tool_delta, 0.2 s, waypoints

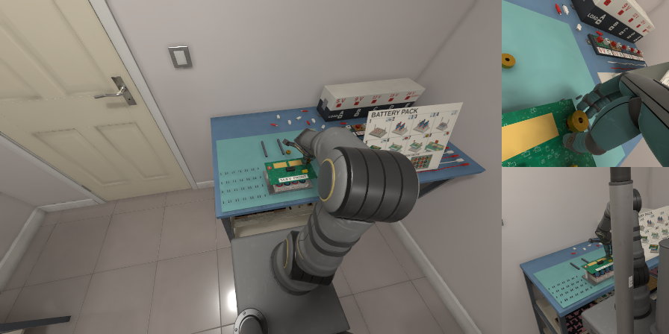R 241 545 452, 0 100 0, 73 0 68, 32, tips 12 17 105, 18 61 106, 3 61 105. Base. Camera 651, 0 79 61, 100 0 0

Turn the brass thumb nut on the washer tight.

R500501500500501447499t500500500i500501500 B500500500
